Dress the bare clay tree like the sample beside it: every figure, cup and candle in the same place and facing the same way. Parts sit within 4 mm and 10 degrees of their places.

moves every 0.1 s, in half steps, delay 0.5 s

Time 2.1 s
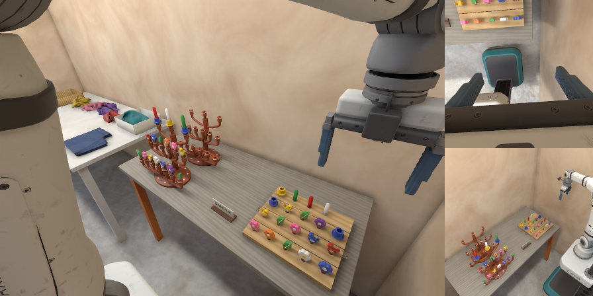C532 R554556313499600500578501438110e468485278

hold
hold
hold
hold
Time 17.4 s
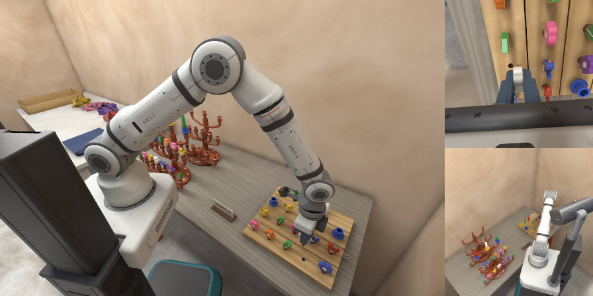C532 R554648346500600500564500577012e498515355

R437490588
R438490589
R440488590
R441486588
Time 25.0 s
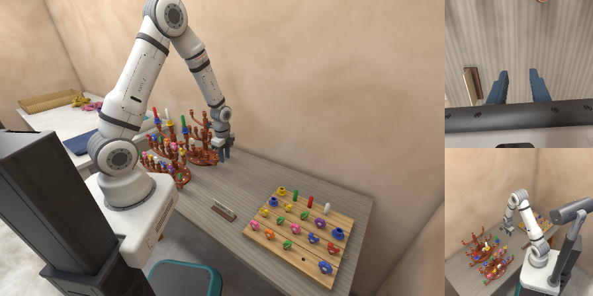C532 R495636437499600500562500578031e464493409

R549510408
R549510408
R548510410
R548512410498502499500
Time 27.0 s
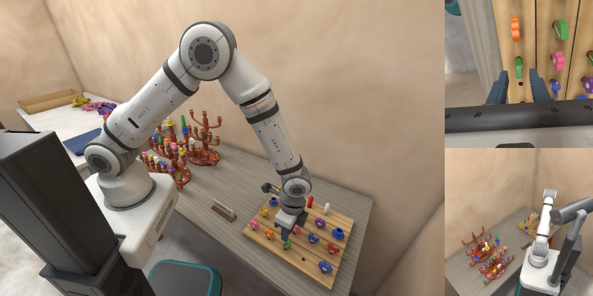C532 R542649348500600501564500577031e494510356

R502558501
R499548502
R500532500
R500516500
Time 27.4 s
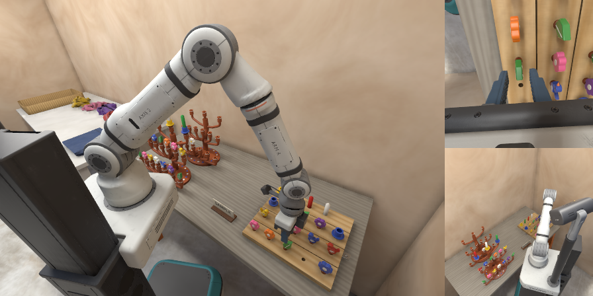C532 R542652348500600500564500577031e495511356

hold
hold
R500498500500500500469
hold
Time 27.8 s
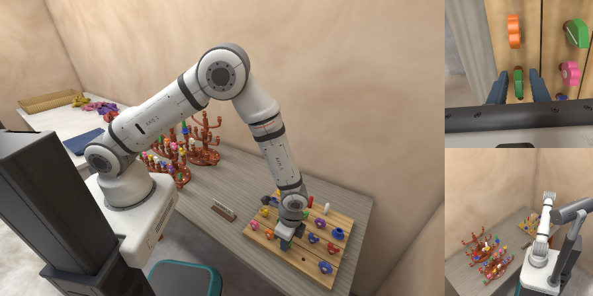C532 R543663348500600500563500578031e501519355

hold
hold
hold
hold
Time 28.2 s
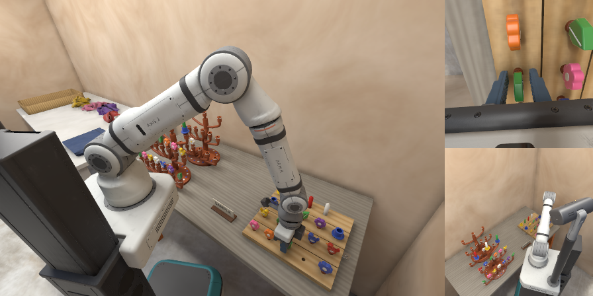C532 R543664348500600500563500578031e502521354

R500496500
R500478500
R498456503
R496442521
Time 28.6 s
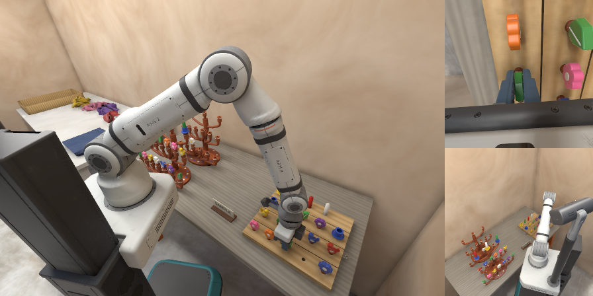C532 R543664348500600500563500578011e502521354

R493436545500502500500
R488440571499510502500
R480448587499520502500
R476458586500528500500
R473464580503534499500
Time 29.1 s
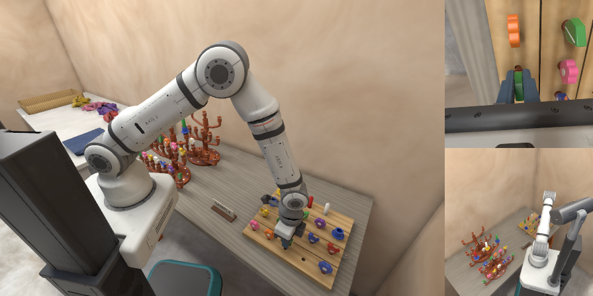C532 R543659348500600500563500578011e499517355

R469468575503538499500
R464470572502538501500
R458470570502538501500
R456472569500538500500
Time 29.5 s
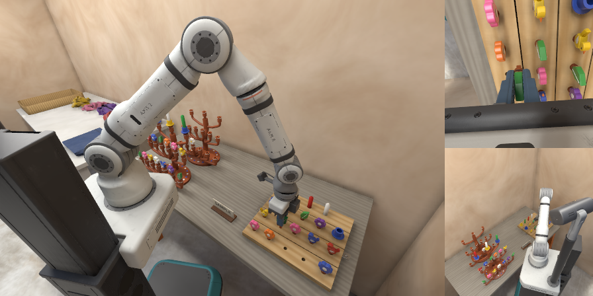C532 R540647362500600499569501573011e493507365

R454472565500538500500
R452474564502538501500
R452474564502538501500
R451474566502538501500
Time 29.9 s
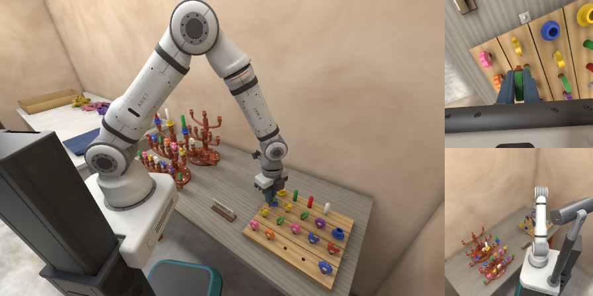C532 R533639379500600500586500551011e486499375

R451472566502538501500
R452472564502538501500
R454472565502538501500
R454472568502538501500
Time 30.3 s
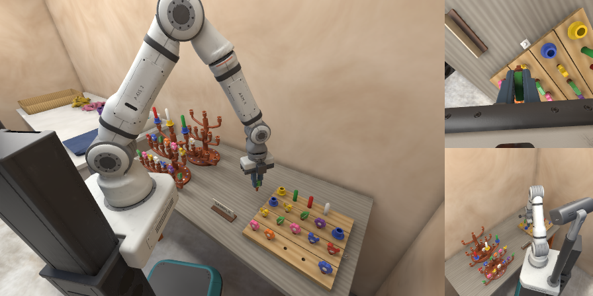C532 R523633393501600499597500524011e477493383

R456472569502538501500
R459474568502538501500
R459474568502538501500
R458474570500538500500
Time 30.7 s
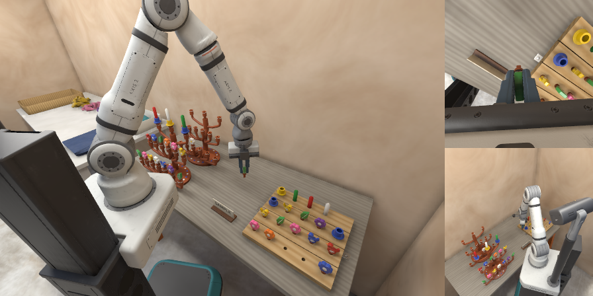C532 R512627408500600500600500496011e467488390

R459474571500538500500
R459474571502540501500
R460476570502540501500
R459476571502538501500
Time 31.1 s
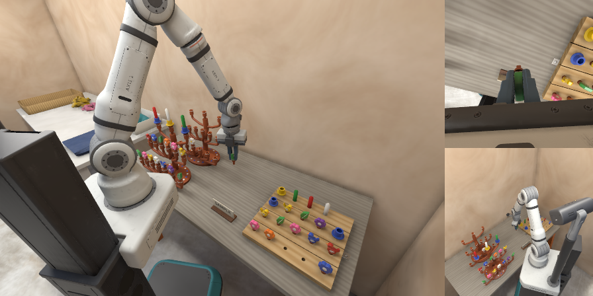C532 R502621423500600500595500468011e458484395

R458478573502538501500
R459480571502538501500
R458484570502538501500
R455486571502538501500
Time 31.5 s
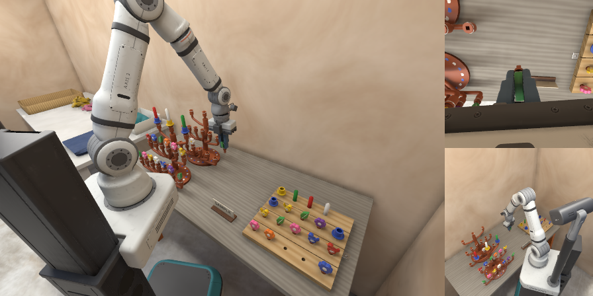C532 R493615438501600499581499441011e450482400

R454490572502538501500
R454494572502538501500
R453500570502538501500
R450504568502538501500
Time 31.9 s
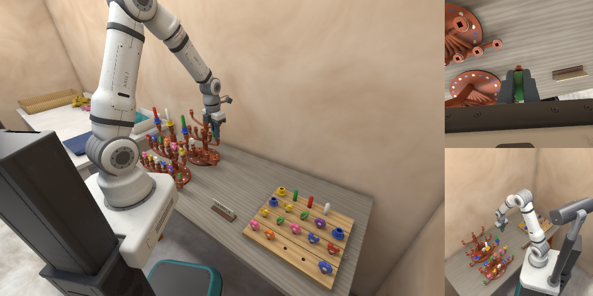C532 R484611454501600499561499421011e445482405

R446510565502538501500
R446514565500538500500
R444518562500538500500
R442520558502538501500
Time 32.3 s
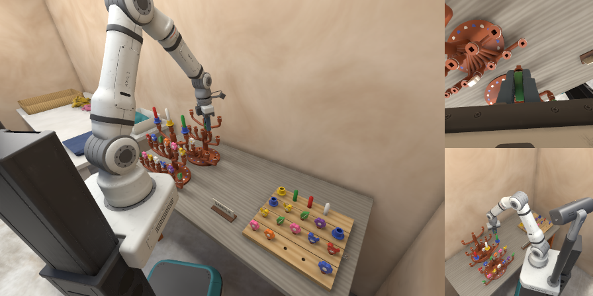C532 R474608470500600500536500407011e441484412

R439522554502538501500
R439526551502538501500
R437528550502538501500
R434528548502538501500
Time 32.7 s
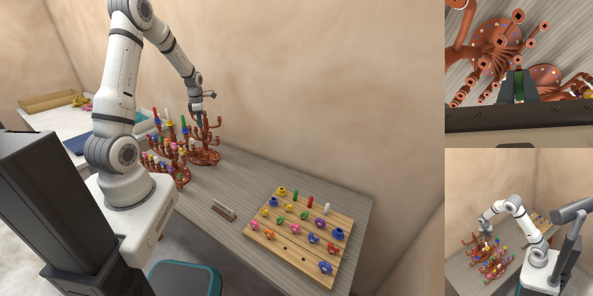C532 R462611484501600499507499400011e437488421

R433528545502538501500
R432528544502538501500
R426532545500534500500
R420538547500530500500
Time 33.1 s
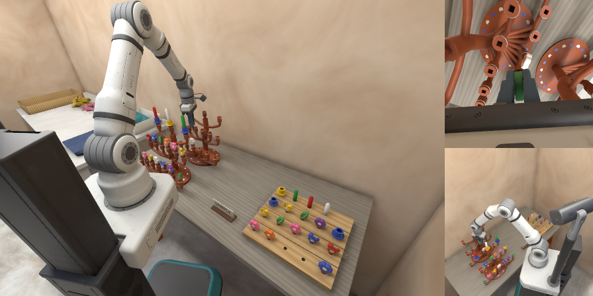C532 R449616496501600499479500402011e432493430

R423544543502520501500
R431544537502510501500
R454536523
R478528512
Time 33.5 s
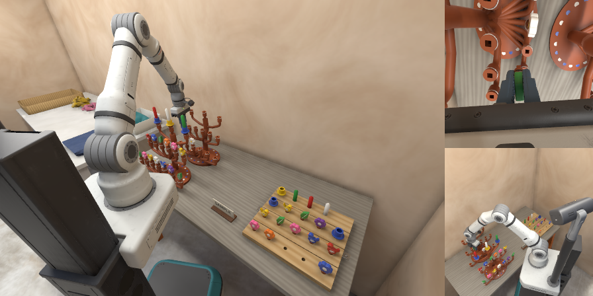C532 R434622507500600500451500413011e426499439

R493514503
R500504500
hold
hold
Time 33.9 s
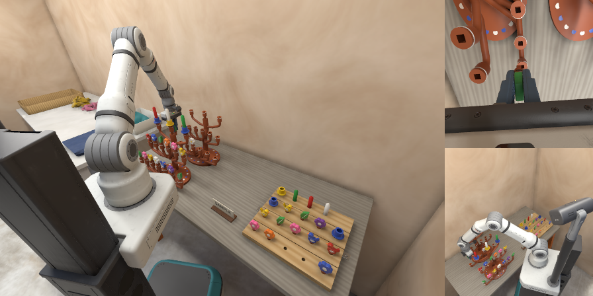C532 R418631516501600500438500421011e417508447

R499510497
R498520496
R497526498
R500526500
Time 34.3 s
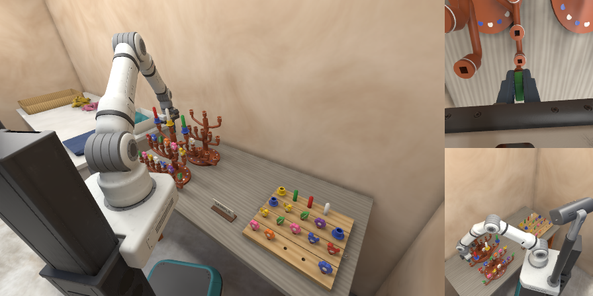C532 R415635517500600500438500421011e416511450

R500526500
R500528500
R500526500
R500522500
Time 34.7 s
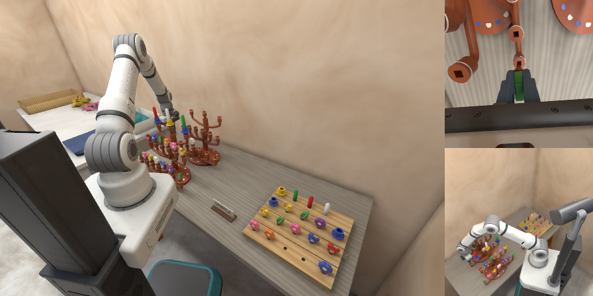C532 R415638517500600500438500421011e416512451

R500512500
R500504500
hold
hold
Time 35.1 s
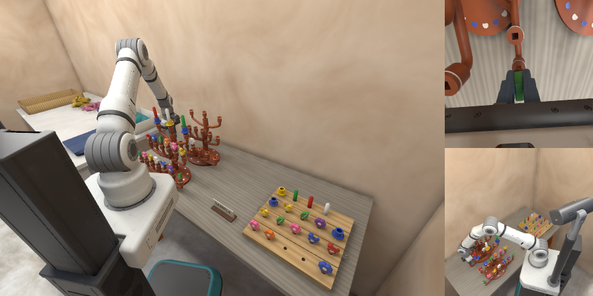C532 R415645517500600500438500421011e415516453

R500498500499500502515
hold
hold
hold
hold
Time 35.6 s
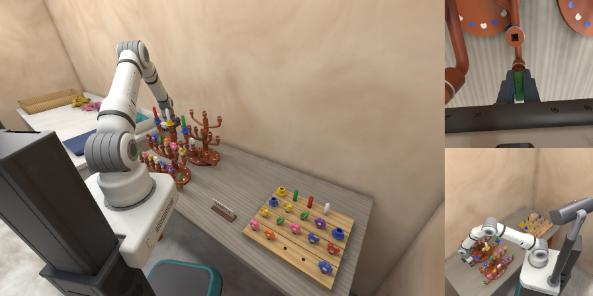C532 R415647517500600500438500421011e416518455

R501500498
R501492498
R500476500
R500460500
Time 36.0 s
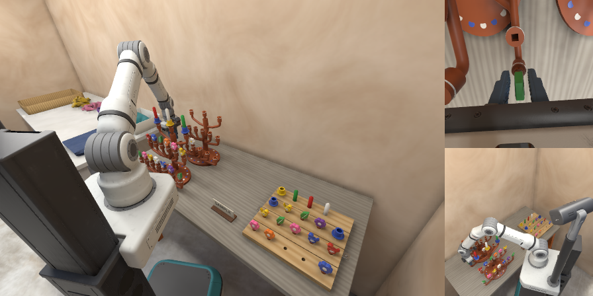C532 R415647517500600499438499421026e416518455

R500452500
R508448491500500500506
R523450479
R544456464
R564468448
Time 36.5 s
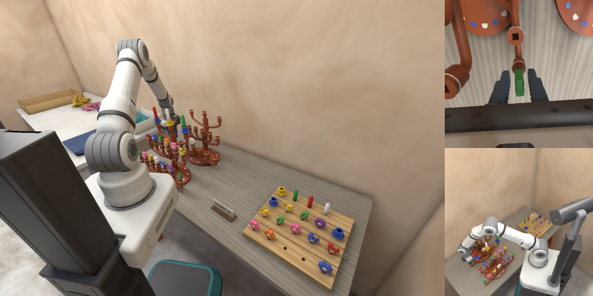C532 R415643517500600500438500421026e416517454

R578478441
R583486437
R584490435
R585494438
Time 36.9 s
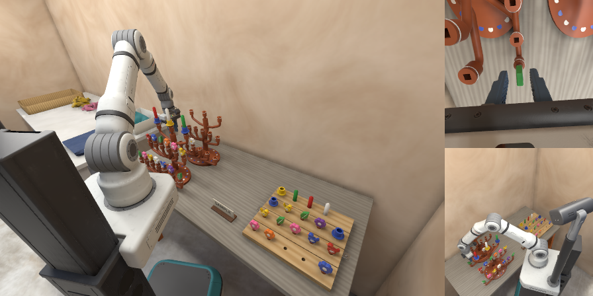C532 R418633514500600500438500421032e417509448

R585496438
R585500438
R584502435499502497500
R581504433
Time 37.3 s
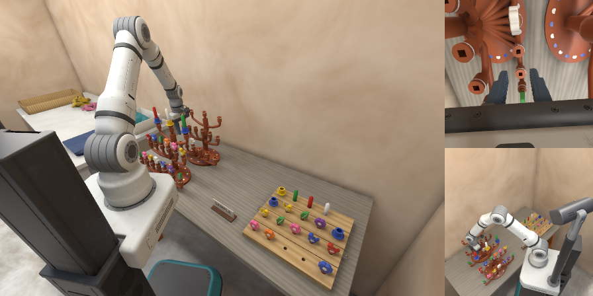C532 R435628501499600500438500421032e426500440

R577508428
R573508426
R568510423
R564512418
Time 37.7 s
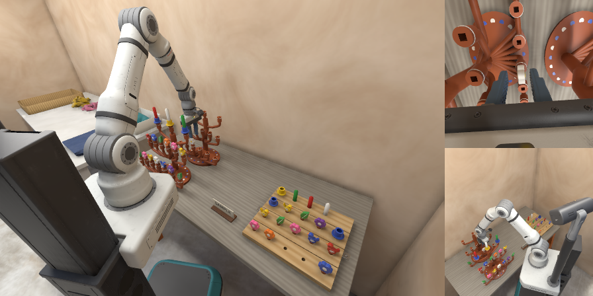C532 R454628488499600500438500422032e435496433

R559512414
R554512411
R549514408
R544516405498502499500
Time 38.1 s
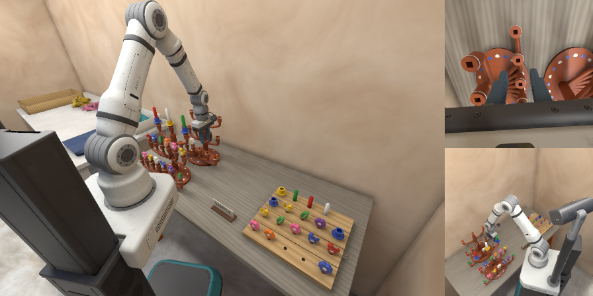C532 R471629472500600500437500422032e445493426

R538516403
R536516402
R536516402
R536518402
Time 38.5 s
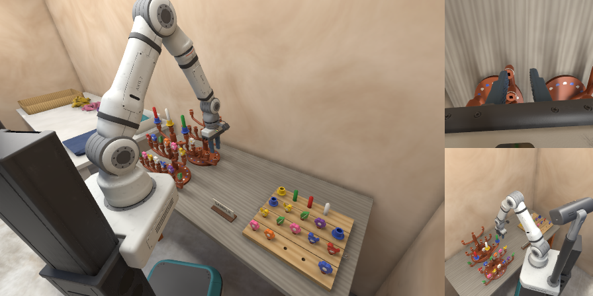C532 R483632453500600500437500422032e454492418

R538520403
R540522404
R541520405
R541518405
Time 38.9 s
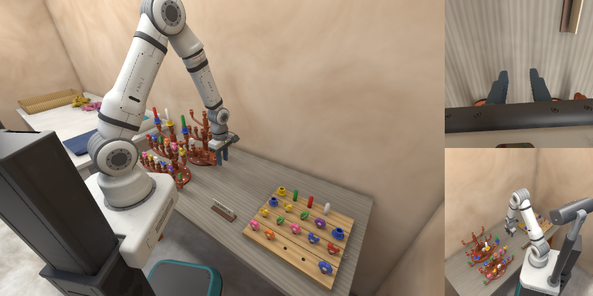C532 R492636432500600500437500423032e462491408

R540516404498502499500
R541514403
R542512404
R542512404
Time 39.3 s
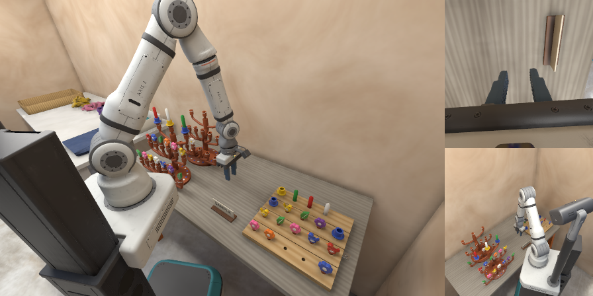C532 R501640411500600500437500423032e471493398

R539514409
R534520417
R525524438
R515524465
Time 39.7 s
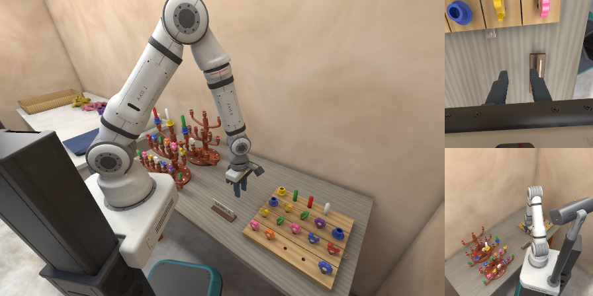C532 R509644389500600500436500423032e480495385

R507516485
R502508497
hold
hold
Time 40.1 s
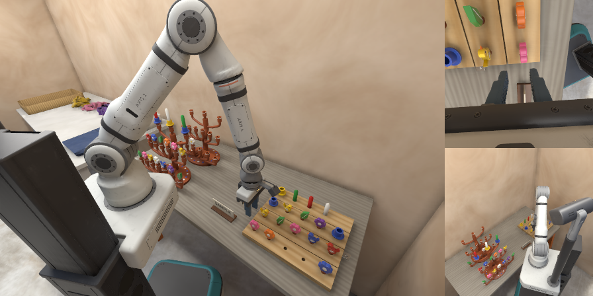C532 R517648371500600501436500423032e486499371

hold
R500516500
R500534500
R500548500500498500500
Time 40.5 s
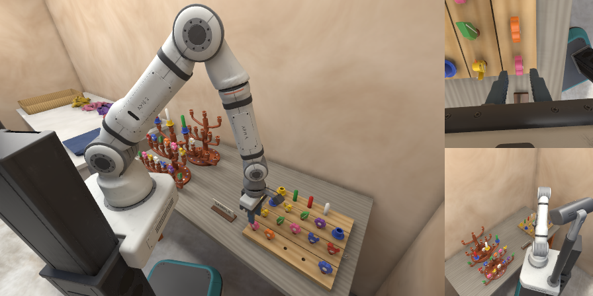C532 R519651367500600500436500423032e489503368

R500552500
R500544500
R500528500
R500514500
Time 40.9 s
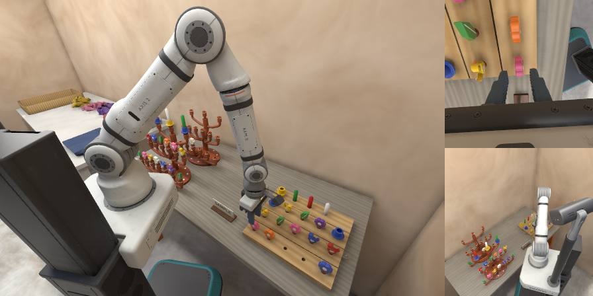C532 R519653367500600500436500423032e490504368

hold
hold
R500498500500500500468
hold
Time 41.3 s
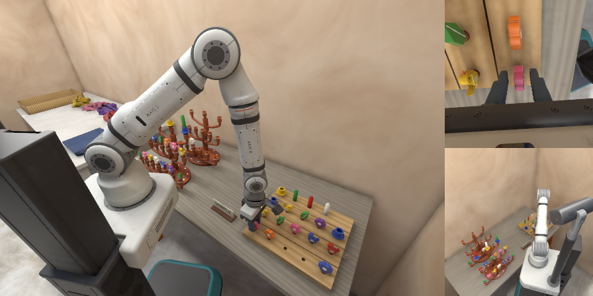C532 R519663367500600500437500422032e497512367

hold
hold
hold
hold
R500496500
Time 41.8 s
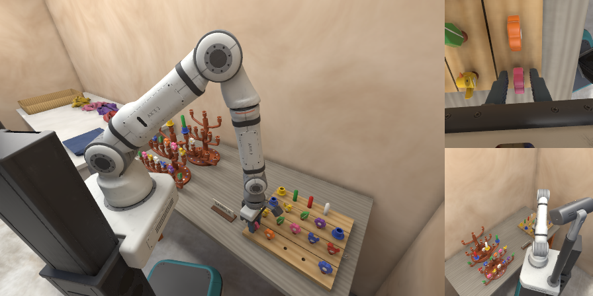C532 R519664367500600500437500422032e498514367

R500478500
R498458503
R490448520
R484446540
